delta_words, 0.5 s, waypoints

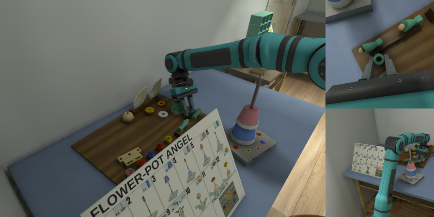R 121 550 745, 27 87 -41, -84 0 -55, 26. Base. Camera 586, 0 58 81, 100 -1 0

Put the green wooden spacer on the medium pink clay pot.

R left 1 up 18 cw 1 close 5 B500500500
